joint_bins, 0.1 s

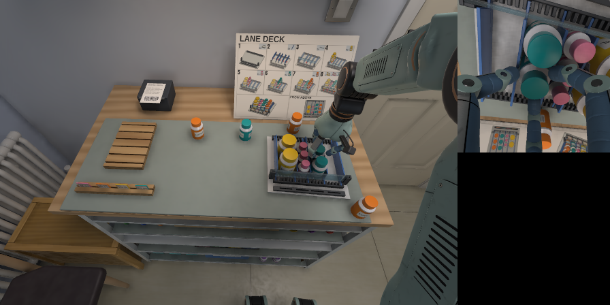R joints 6 23 103 2 46 -78, 475 -46 957, 1 1 -100, 34 94 2, 42, tips 0 -29 147, 26 15 147, -25 15 146. Torso joints 272. Base. Head 3 54. Camera 46 214 1512, 59 3 -81, 5 -100 0

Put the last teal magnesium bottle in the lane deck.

128 127 128 128 130 128 77 128 128 128 128 128 128 128 128 128 128 128 128 128 128 128
